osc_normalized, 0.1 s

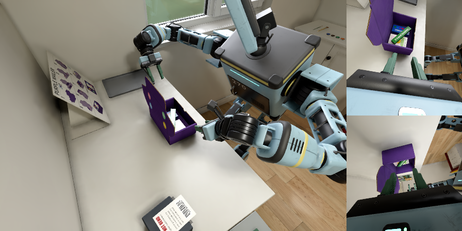R 485 -298 978, 9 73 -68, -99 12 0, 44. L 527 93 993, -8 -74 -67, -99 11 -1, 39. Base. Camera 872 386 1512, -40 -56 -72, -81 59 -1

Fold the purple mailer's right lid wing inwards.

[0.116, -0.013, -0.010, 0.031, -0.008, -0.001, 0.17, 0.129, -0.009, 0.002, -0.031, -0.006, 0.000, 0.53, 0.000, 0.000, 0.000]
